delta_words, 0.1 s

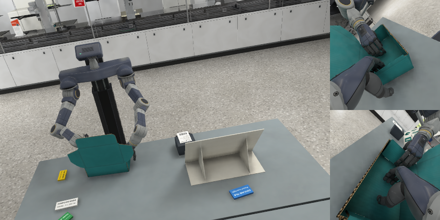R -550 1115 1351, 1 100 -2, 100 -1 2, 50, tips 16 15 124, 20 80 125, 4 79 125, -12 80 122, -28 82 109. L -385 1098 1340, -1 100 -1, 100 1 8, 62, tips 15 -8 124, 21 -85 125, 4 -86 126, -12 -85 122, -27 -88 109. Base. Camera 1932, -7 50 86, 99 14 0

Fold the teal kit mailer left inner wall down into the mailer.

R left 4 down 32 away 6 tipaway 1 open 1t508499502i501499501m500500500r500500500l500500500 L right 2 down 3 near 2 tipaway 0 close 2t500500500i500501501m499502500r500500500l500500500 B500500500
